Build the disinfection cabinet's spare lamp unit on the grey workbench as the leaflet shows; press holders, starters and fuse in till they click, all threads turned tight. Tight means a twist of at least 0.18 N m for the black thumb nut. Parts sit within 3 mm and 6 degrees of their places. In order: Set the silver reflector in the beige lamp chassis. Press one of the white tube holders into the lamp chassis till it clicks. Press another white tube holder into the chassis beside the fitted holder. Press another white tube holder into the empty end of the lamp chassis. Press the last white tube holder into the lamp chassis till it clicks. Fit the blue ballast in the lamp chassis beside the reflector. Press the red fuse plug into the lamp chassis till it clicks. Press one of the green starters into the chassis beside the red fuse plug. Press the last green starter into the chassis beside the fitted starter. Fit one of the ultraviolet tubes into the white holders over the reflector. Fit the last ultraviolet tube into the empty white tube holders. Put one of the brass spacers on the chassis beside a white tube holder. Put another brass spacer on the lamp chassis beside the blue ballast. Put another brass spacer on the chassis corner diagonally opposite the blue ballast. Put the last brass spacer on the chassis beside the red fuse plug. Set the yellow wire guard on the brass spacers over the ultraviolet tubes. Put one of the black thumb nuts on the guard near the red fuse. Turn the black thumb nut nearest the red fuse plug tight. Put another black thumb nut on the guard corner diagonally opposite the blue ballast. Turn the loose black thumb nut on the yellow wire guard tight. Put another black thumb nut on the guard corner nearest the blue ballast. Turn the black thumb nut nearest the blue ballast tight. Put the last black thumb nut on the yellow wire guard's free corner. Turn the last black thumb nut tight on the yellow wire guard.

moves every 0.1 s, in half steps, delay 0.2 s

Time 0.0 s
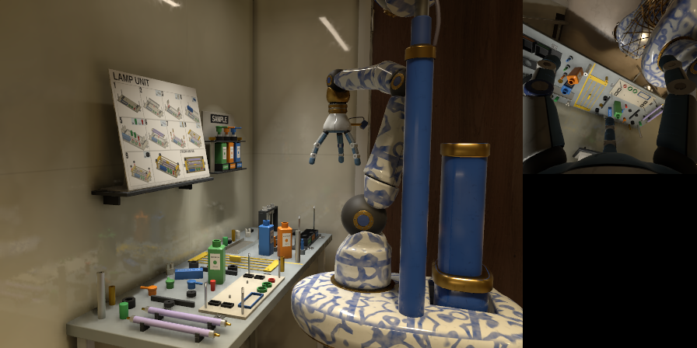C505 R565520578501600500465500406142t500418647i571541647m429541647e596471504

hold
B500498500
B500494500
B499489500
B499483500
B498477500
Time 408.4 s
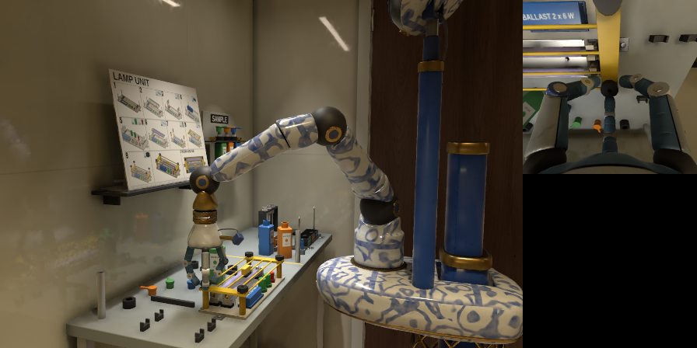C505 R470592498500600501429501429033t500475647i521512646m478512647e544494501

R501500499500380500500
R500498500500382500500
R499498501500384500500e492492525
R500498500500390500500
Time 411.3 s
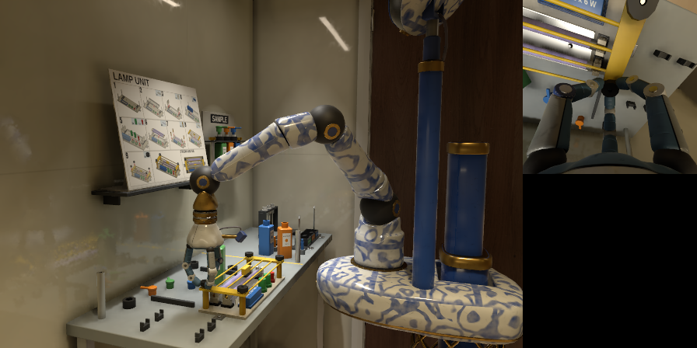C505 R470592498500600501436501423020t500482646i516509646m484509646e543494502

R501500499500620500500
R501502499500620500500
R500502500500620500500e506524469
R500502500500620500500
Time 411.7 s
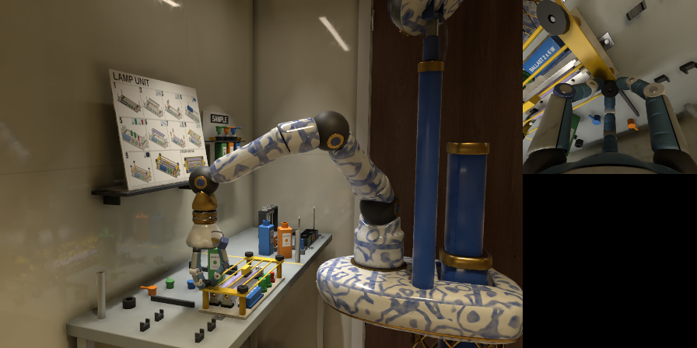C505 R470592498501600501400501500020t500482646i516509646m484509646e545498495

R499502499501620499500
R500502500500620500500e504528473
R500502500500618500500
R500502500501620499500
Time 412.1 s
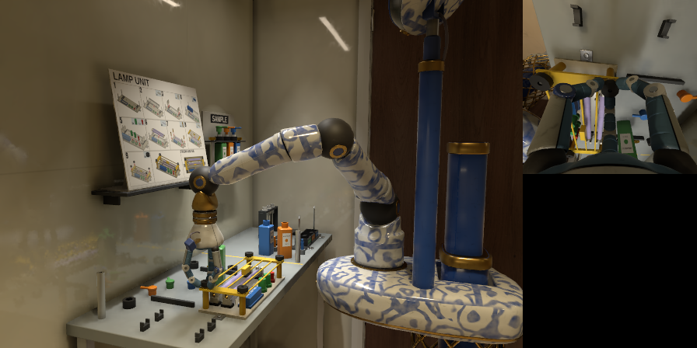C505 R470592498501600501436500577020t500482646i516509645m484509646e546503489

R499502501501620499500e503532475
R499502501503620500500
R499502501503620500500
R499502501500620500500e501528482
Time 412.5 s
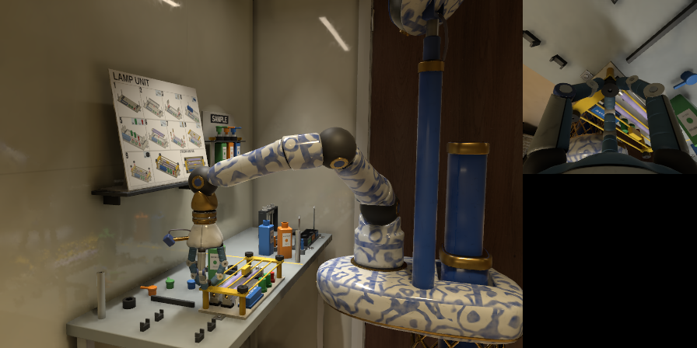C505 R470592498501600500517499599020t500482646i516509645m484509646e547509484

R499502501500620500500
R499502501501620499500
R500502503501620499500e500530483
R500502503501594499500
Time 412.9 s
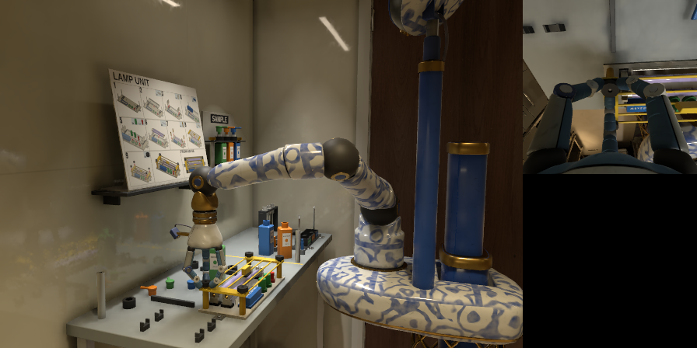C505 R470592497500600500586500551020t500483646i516509645m484509646e548515480

R500502503500548500500
R500502503500514500500
Ri485491492m516488490
hold
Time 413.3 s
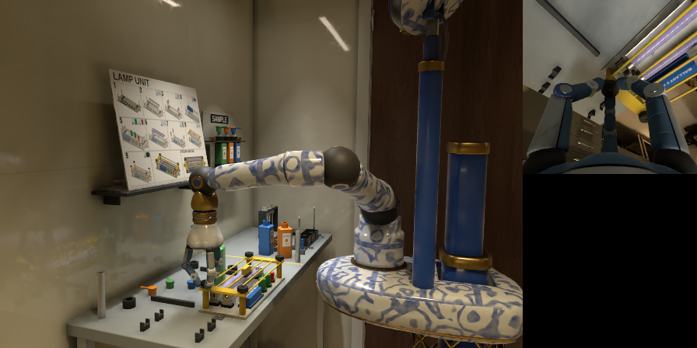C505 R470592497500600500599500489020t500482646i516509645m484509646e548519478

R500502503501502499500t500507497i492495497m508494496
R500502503501504499500t500501500i499500500m501500500
R500502503500498500500t500499500i501501500m499501500
R500502503500486500500t500498500m499501500
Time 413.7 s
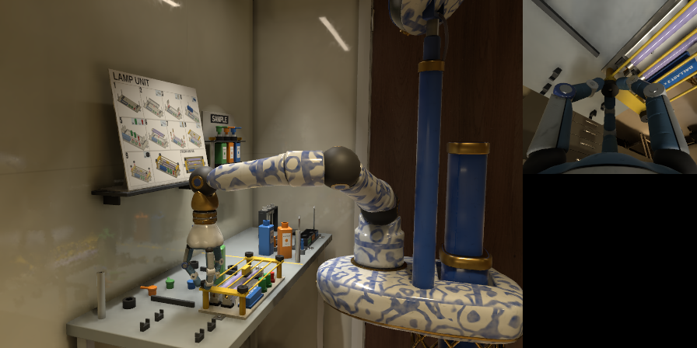C505 R470592497500600500599500488020t500482646i516509646m484509646e548519478

R501504501500458500500t500498500i502501500m499501500
R501502501500420500500t500497500i502501500m498501500e500486508
R500502503500394500500t500497499i504501499m497503500
R499502501499386501500i502501499m496504500
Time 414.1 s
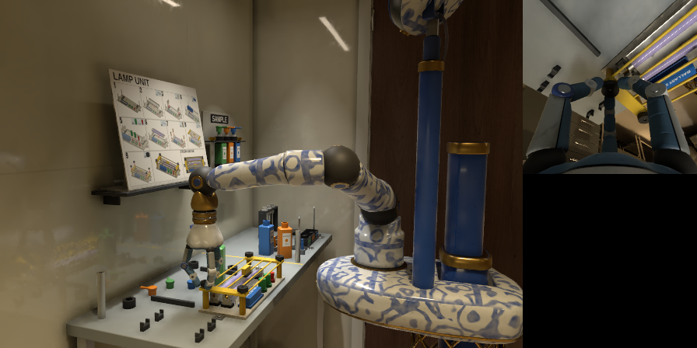C505 R470592498500600500600500500025t500480646i518511646m482509646e548518478

R501500501499386501500t500498500i500500499m497505501e500474514
R501500501499386501500i499500500m497505501
R500500500500386500500
R500500500500386500500e497478517
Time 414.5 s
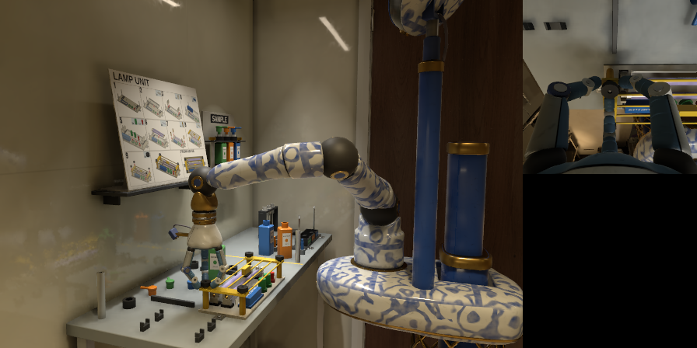C505 R470592498501600500571499571030t500477646i521512645m480511646e547513481

R500500500499388501500m499502501
R500500500499386501500
R500498500499386501500i501500501m500499501e497474523
R500498500500386500500t500499500
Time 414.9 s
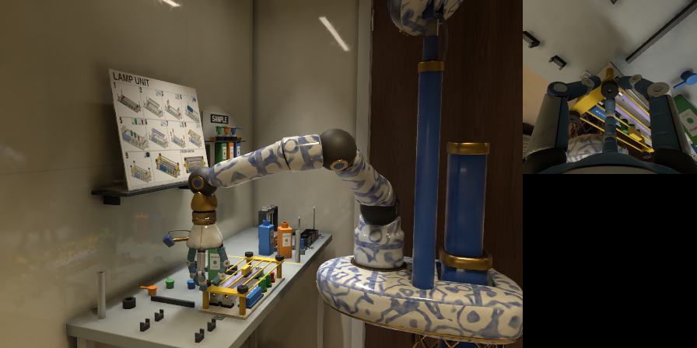C505 R470592498501600501496499600032t500476646i520512645m478514646e547508485

R500498500500386500500
R501500504500388500500e496478524
R504500513500386500500t500503499i501500500m502501499
R507500521501384499500t500503499m510505499
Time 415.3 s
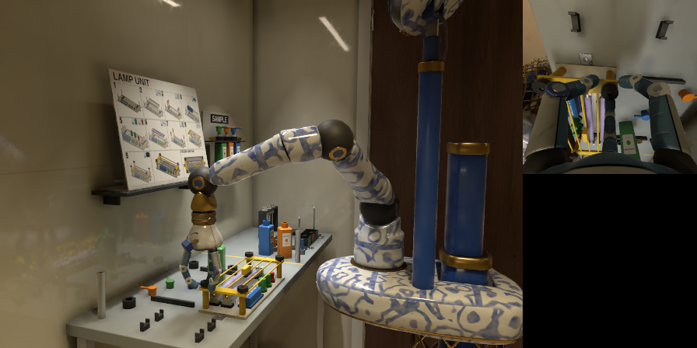C505 R469592496500600501424500565036t500473647i521512646m476511647e546503490

R507498533501382499500m517508498e492476531
R503498540503380500500t500499500i499500500m518514499
R500502503500380500500t500498501i500501501m505503500
R500500494500384500500m500500501
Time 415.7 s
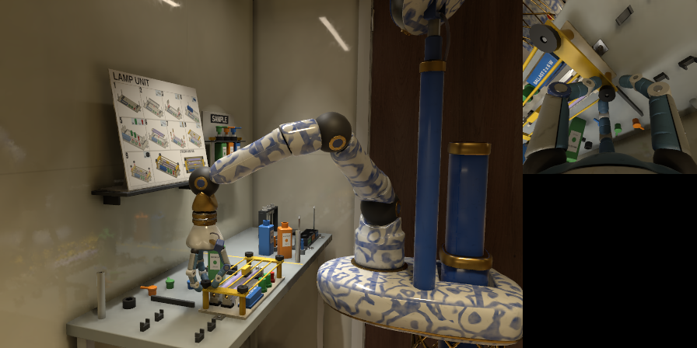C505 R470592497500600501400500491034t500477646i521512646m475509646e545498495

R499496501500386500500e492488528
R499498501500386500500
R501500499500384500500
R501500501500386500500i501497499
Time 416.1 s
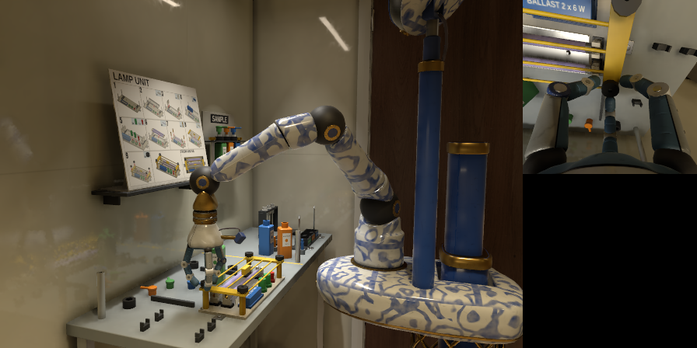C505 R470592498500600501441501420034t500475647i522513647m478513647e543494502

R501498504500386500500i501496499e492490525
R503498506500388500500i504490499
R504498507500386500500i507486500
R500498503500386500500i503495500
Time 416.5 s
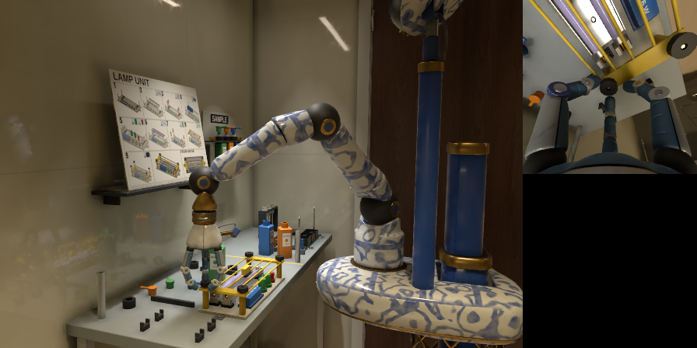C505 R469592497500600500520500402036t500475647i516523646m478513647e542492508

R500500500500410500500i501500501e494496517
R500500500500456500500
Ri500502500
hold
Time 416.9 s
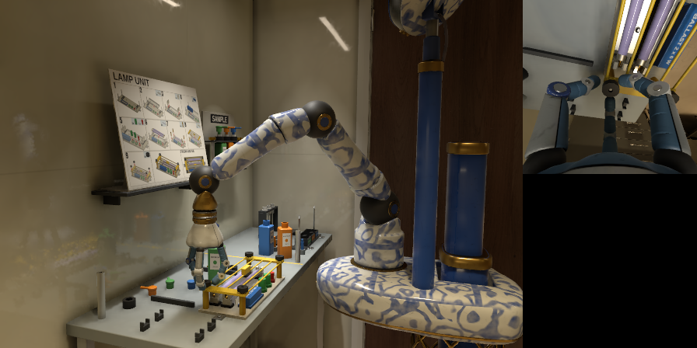C505 R470592498500600500582500443034t500475647i522511646m478513647e540490514

hold
Rt500505500i496498500m504497500
hold
Rt500506500i496498500m505497500
Rt500506500i496498500m505497500
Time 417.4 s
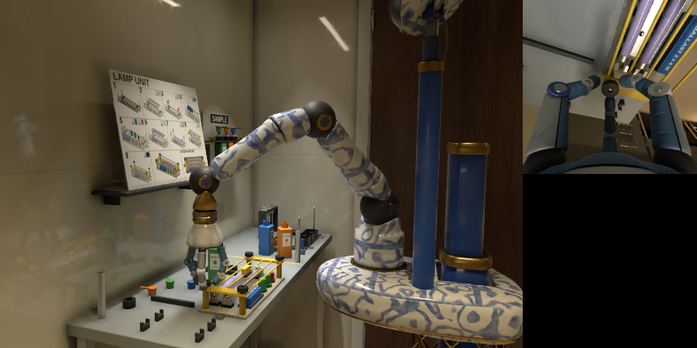C505 R470592498500600501585500447033t500476647i522512646m479512647e540490514

Rt500503500i496498500m505497500
Rt500500499i498499500m501500500
Rt500509496i490494495m511494494
Rt500518491i480489488m521488487
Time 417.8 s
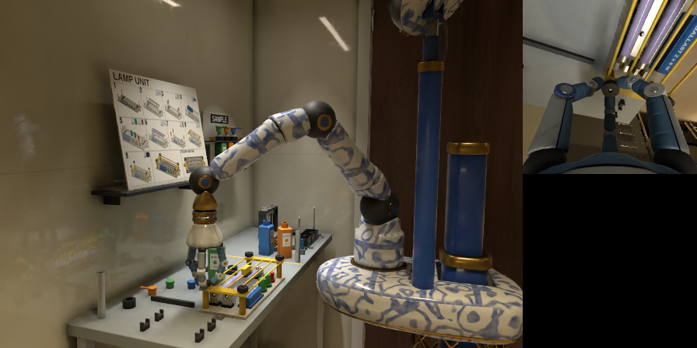C505 R470592498500600501585500447023t500481648i518510647m483510647e540490514

Rt500524487i473485481m528484480
hold
R501498499500526500500
R501498499500572500500
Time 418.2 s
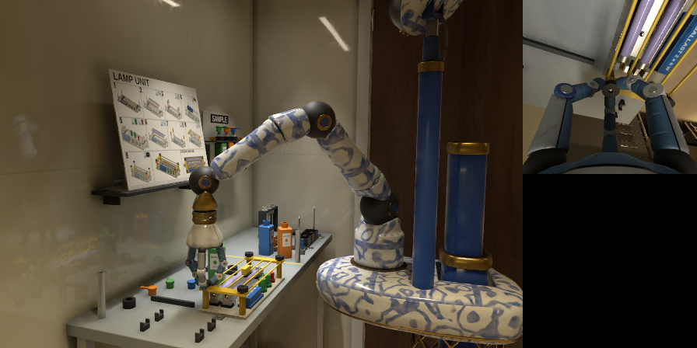C505 R470592498500600501585500447019t500483646i516509646m485509646e540490514

R501498499500604500500i474487483
R503498500500618500500i473489483m525483482e511508469
R501498499500620500500
R501498499500620500500
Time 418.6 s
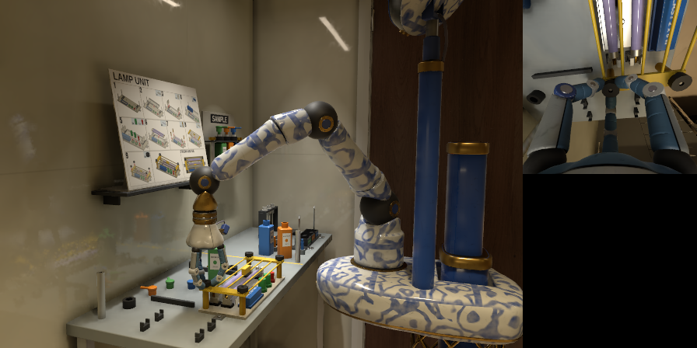C505 R470592498500600501545501411019t500483646i517507646m486510646e541491511

R501498499500620500500i472490483m524482482e508514466
R501500499501618499500
R500500497501620499500
R499500499500620500500e507518467
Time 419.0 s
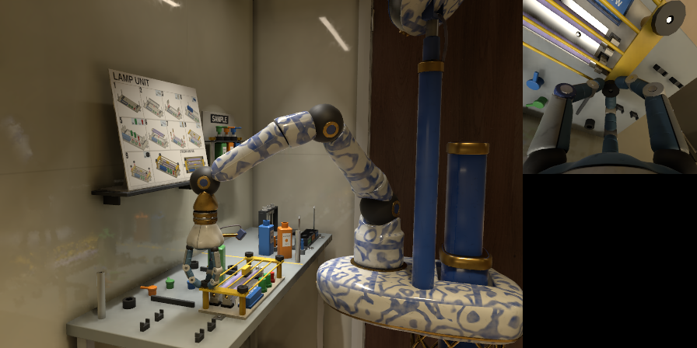C505 R470592498500600501461501408019t500483646i517507646m486510646e543493504

R499500499500620500500
R499500499500620500500
R499500499500620500500e508522469
R500500500500618500500i472491483m524480481
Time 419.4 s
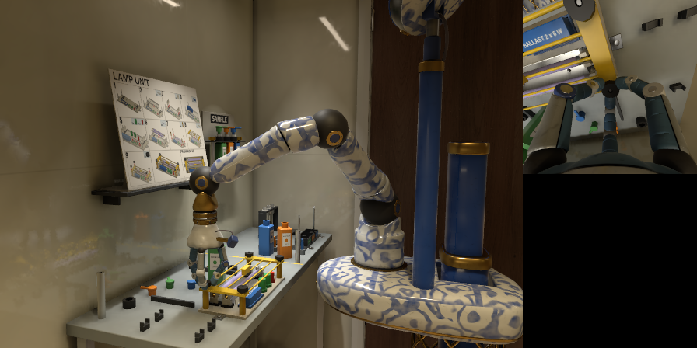C505 R470592498501600501404501471019t500483646i516508646m485509646e544497498

R499500499500612500500
R497502500500602500500e506522475
R499502501500590500500i472491483m523479481
R499502501500578500500
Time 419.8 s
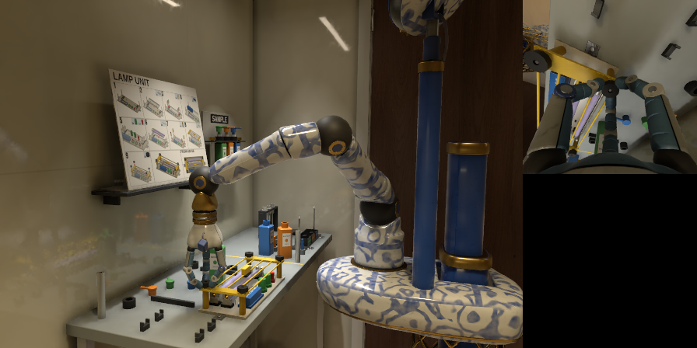C505 R470592498501600501414500550019t500483646i516508646m486510646e546501492

R499502501500568500500
R499500501501560501500e503516483
R499502501501552501500
R499502501500546500500i472492483m523478481
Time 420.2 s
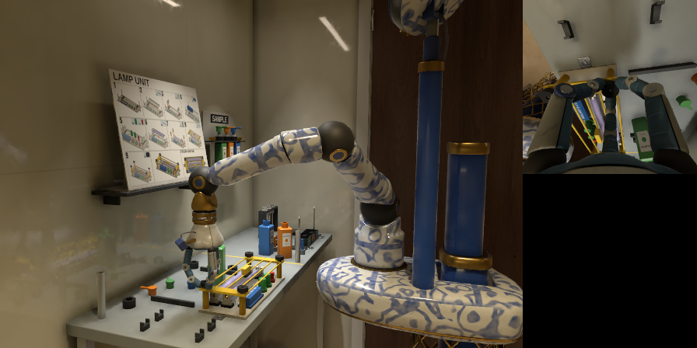C505 R470592498501600500453500588019t500483646i516508646m485510646e546504488

R499502501500542500500
R499500501501538499500
R499500501500536500500i471494483m522475481
R500500503500532500500
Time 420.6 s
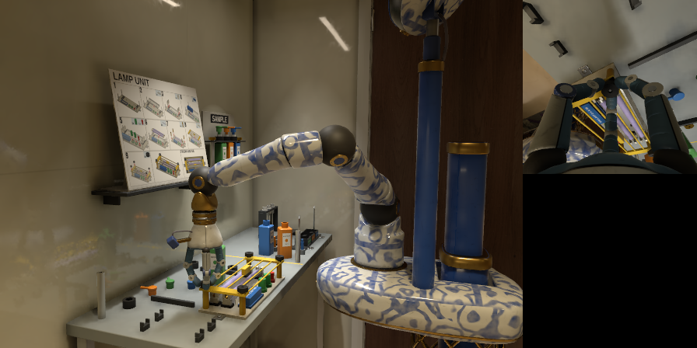C505 R470592498501600501483499599019t500483646i517506645m487512646e547507486

R501500501501528501500i470497483m520472480e504510490
R499500501500524500500
R501500501499518501500t501521489i469499484m518470480
R500500503499510501500i469500484m518468480
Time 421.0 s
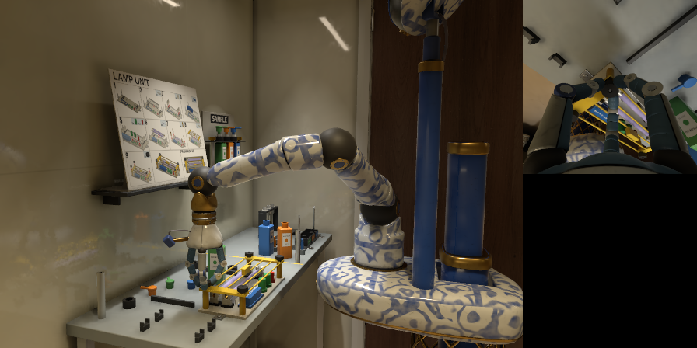C505 R470592498501600501504498600019t500483646i517504645m488514646e547508485

hold
Rt501522488i469502484m517467479
hold
Rt501511495i483501494m512483491
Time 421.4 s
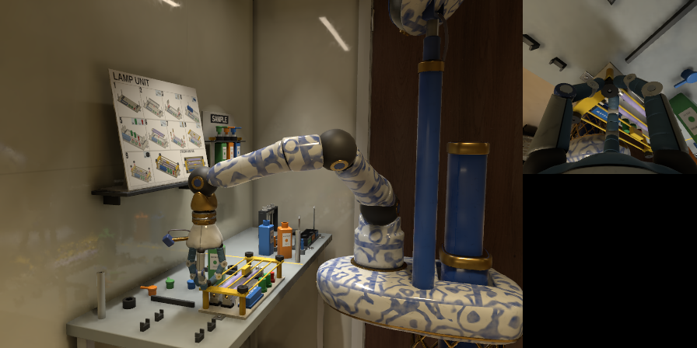C505 R470592498501600501509499600019t500483646i517504645m488514646e547509484

Rt500500501i500499500m501500500
Rt500499500i501500500m499500500
Rt500498500i501501500m498501500
R500502500t500498499i501502499m498501500
Rt500498500m498502500
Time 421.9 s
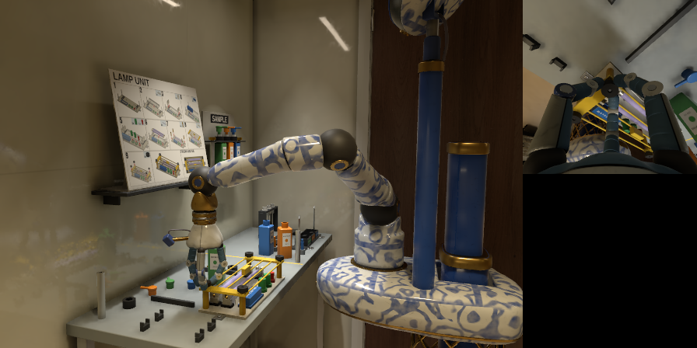C505 R470592498501600501509499600022t500481647i519504646m487514646e547509484

Rt500491499i507508500m491502500
Rt500486500i512512501m486503500
Rt500485500i513512501m484504500
Rt500490500i508508501m488503500
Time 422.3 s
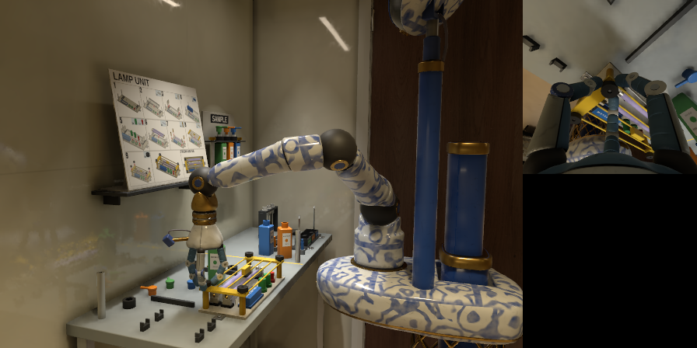C505 R470592498501600501510499599029t500478647i521507645m484516646e547509484

Rt500495500m489502501
Rm492501500
R500498500m493501500
R500496500m499500500
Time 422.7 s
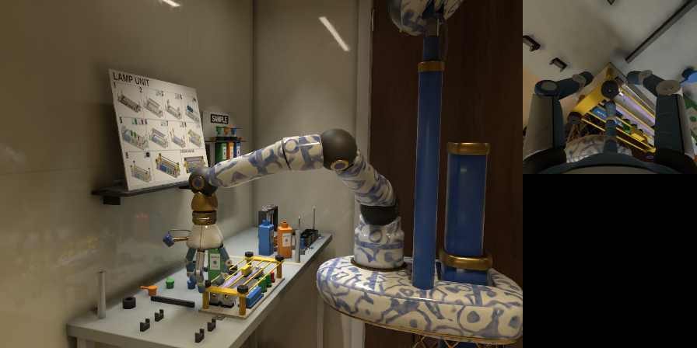C505 R470592498501600501510499599057t500463646i532518646m470519646e547509484

R500488500m502500500
R501478501
R501466501500496500500
R503456503500488500500
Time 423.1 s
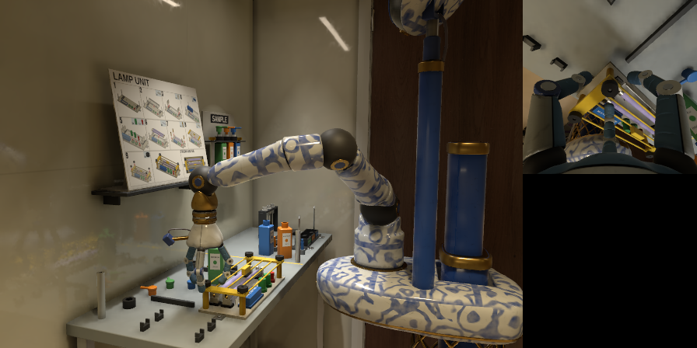C505 R470591498501600501510499599060t500462646i532518646m465519646e547508484

R506450503500472500500
R511452506500454500500e514470514
R516456507500438500500e517468517
R517458508500428500500e518462521
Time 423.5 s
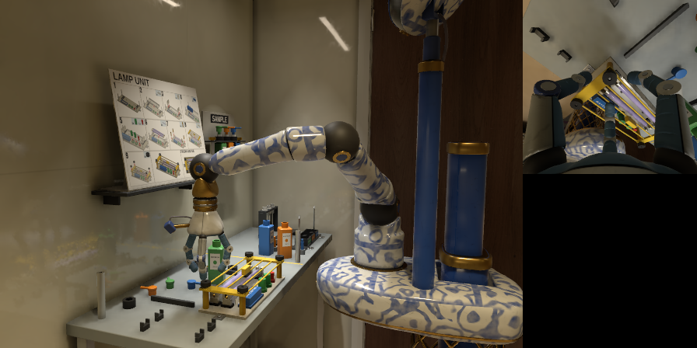C505 R470582498500600501500499600059t500462646i532518646m467519646e549504487

R518456510500424500500e520460525
R520456508500422500500
R520458508500424500500
R517458508500426500500
